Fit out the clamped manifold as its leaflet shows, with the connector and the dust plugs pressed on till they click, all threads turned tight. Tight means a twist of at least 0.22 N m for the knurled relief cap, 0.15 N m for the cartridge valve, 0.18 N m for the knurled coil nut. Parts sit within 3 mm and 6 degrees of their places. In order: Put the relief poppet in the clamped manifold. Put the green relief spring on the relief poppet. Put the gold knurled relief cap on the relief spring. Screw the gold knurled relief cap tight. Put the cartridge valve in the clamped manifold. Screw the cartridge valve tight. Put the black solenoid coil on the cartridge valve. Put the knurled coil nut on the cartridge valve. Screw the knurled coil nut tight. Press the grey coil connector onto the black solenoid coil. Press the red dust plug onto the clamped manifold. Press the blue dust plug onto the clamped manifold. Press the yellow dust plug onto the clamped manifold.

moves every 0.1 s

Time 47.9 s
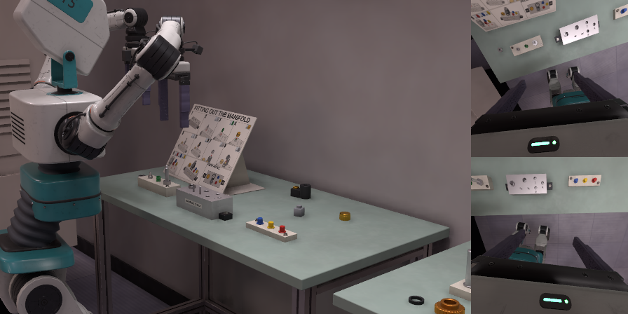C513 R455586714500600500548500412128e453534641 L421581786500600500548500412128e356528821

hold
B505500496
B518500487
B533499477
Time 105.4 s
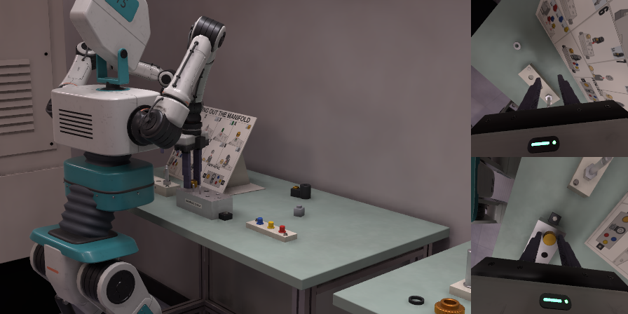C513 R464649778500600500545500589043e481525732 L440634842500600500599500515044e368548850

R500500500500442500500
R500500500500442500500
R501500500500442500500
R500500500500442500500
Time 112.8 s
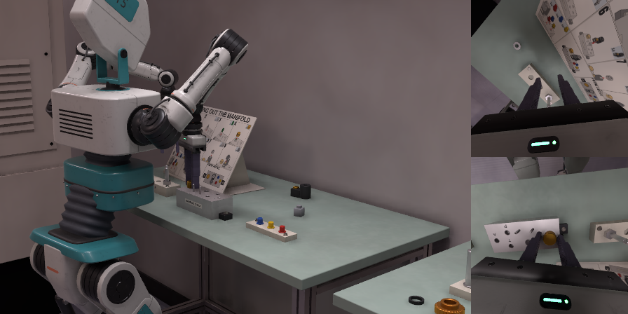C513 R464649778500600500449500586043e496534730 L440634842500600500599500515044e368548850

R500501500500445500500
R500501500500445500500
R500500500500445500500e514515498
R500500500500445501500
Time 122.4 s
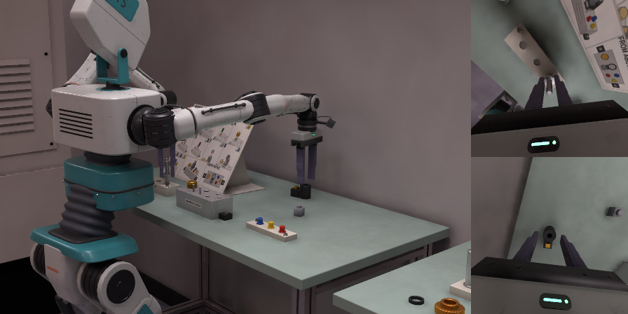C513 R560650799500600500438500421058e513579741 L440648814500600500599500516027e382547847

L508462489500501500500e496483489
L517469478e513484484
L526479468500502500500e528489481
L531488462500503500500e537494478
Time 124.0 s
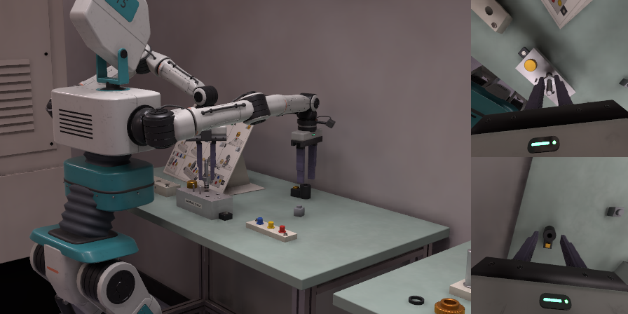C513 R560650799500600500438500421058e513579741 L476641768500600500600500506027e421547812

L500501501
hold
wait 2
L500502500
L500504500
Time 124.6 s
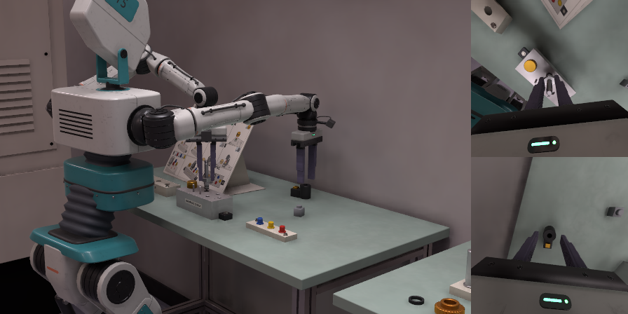C513 R560650799500600500438500421058e513579741 L476642768500600500600500506027e421547812

L499509500
L499513500e505510503
L500515500e506515506
L500514500e506513504
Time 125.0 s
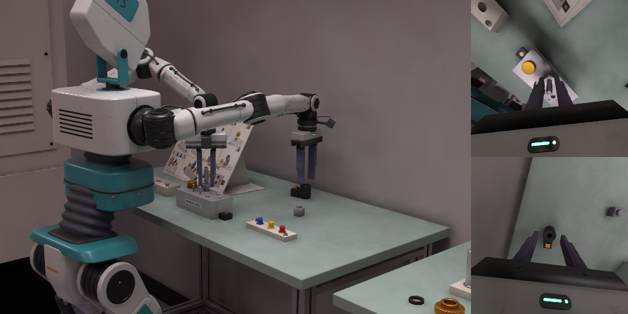C513 R560650799500600500438500421058e513579741 L476647768500600500600500506027e423551814

L500509500
hold
hold
hold
L500502500500525500500
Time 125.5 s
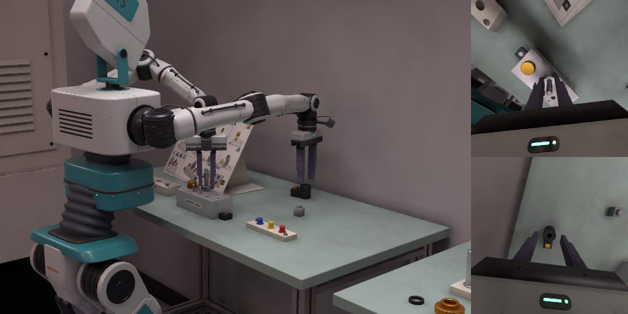C513 R560650799500600500438500421058e513579741 L476648768500600500600500506027e423553814

L500502500500549500500
L500502500500558500500e502514508
L500502500500559500500
L500502500500559500500e502513507
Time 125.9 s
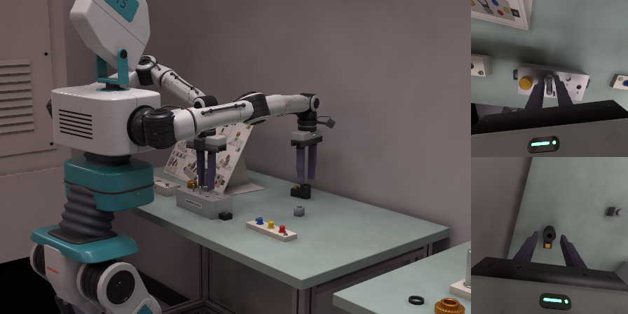C513 R560650799500600500438500421058e513579741 L476648768500600500574500433027e424559818

L500502500500559500500
L500502500500559500500e501511506
L500502500500559500500
L500501500500559500500
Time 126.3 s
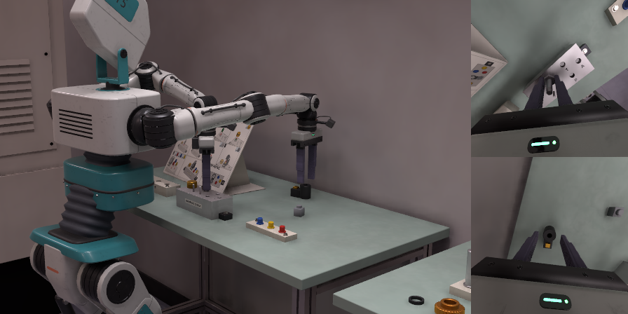C513 R560650799500600500438500421058e513579741 L476648768500600500496500400027e425564821

L500501500500559500500e501512505
L500501500500559500500
L500501500500559500500e501509503
L500501500500559500500
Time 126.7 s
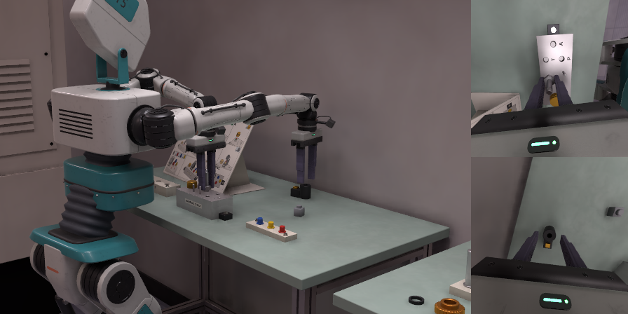C513 R560650799500600500438500421058e513579741 L476648768500600500420500440027e425569823

L500501500500559500500e501508502
L500501500500559500500
L500501500500559500500
L500501500500559500500e501507501
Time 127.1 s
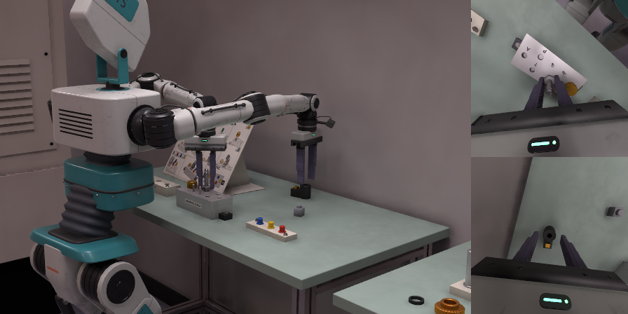C513 R560650799500600500438500421058e513579741 L476648768500600500403500524027e426573824

L500501500500558500500
L500500500500558500500
L500500500500558500500e501505500
L500500500500558500500
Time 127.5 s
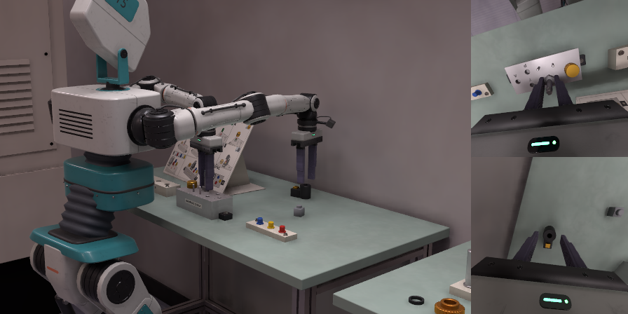C513 R560650799500600500438500421058e513579741 L476649768500600500456500590027e426575824

L500500500500559500500
L500500500501559500500e501505500
L500500500500554500500
L500500500501534500500
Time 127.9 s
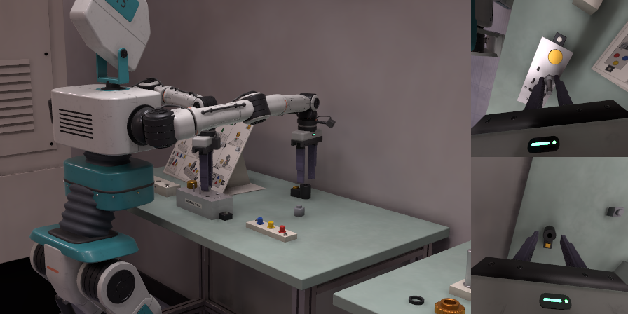C513 R560650799500600500438500421058e513579741 L476649768500600500539500592027e426578825

L500500500501512500500
hold
hold
L500500500500500500511
hold
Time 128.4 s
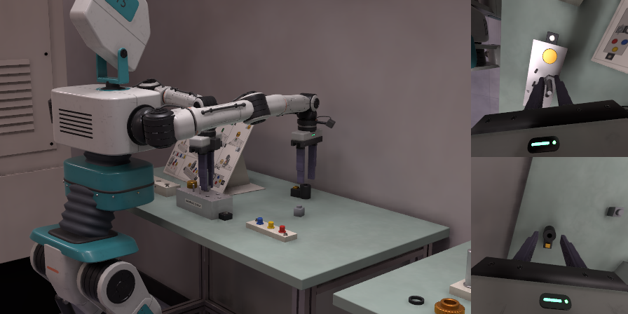C513 R560650799500600500438500421058e513579741 L476649768500600500549500587027e426578825

hold
hold
L500500500500487500500e500496499
L500500500500464500500
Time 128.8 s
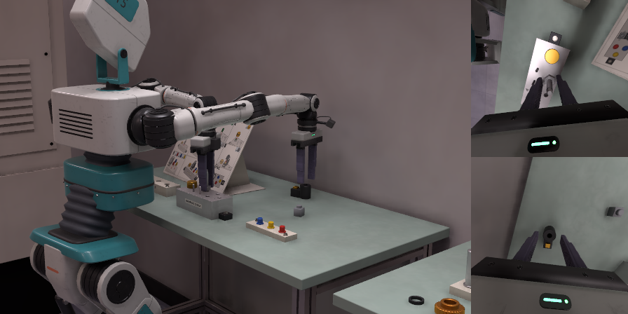C513 R560650799500600500438500421058e513579741 L476649768500600500535500594038e426578825

L500500500500448500500
L500500500500443500500e500495499
L500500500500442500500
L500500500500442500500e500492498
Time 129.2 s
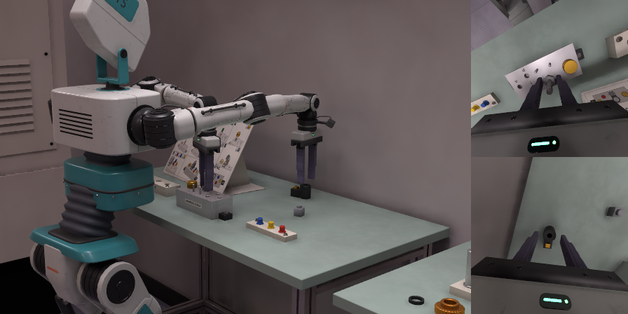C513 R560650799500600500438500421058e513579741 L476649768500600500452500588038e426576824

L500500500500442500500
L500500500500442500500
L500500500500442500500e500493498
L500500500500442500500
